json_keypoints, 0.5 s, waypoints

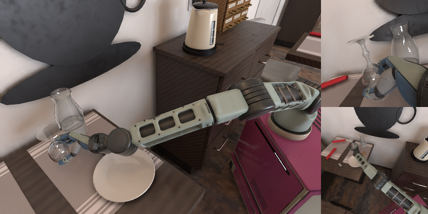R 1268 182 74, 81 38 -44, 53 -80 28, 51, tips 13 8 104, 18 72 105, 3 71 105, -11 70 102, -23 67 92. Camera 975 586 585, -6 -77 -64, -100 7 1
{"arm": {"points": [1171.0, 136.2, 127.6, 1249.1, 210.9, 64.6, 1287.0, 153.9, 84.2], "thumb": [13.0, 7.6, 104.4], "index": [17.8, 72.2, 105.2], "middle": [2.9, 70.5, 105.2], "ring": [-10.8, 69.8, 101.9], "little": [-23.1, 66.8, 91.5]}}

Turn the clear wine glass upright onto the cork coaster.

{"arm": {"points": [1157.7, 153.8, 180.4, 1239.2, 188.8, 94.8, 1271.5, 164.5, 134.3], "thumb": [15.3, 41.3, 96.4], "index": [17.6, 52.5, 103.2], "middle": [3.3, 58.9, 103.2], "ring": [-10.5, 64.6, 101.3], "little": [-23.0, 66.6, 91.6]}}
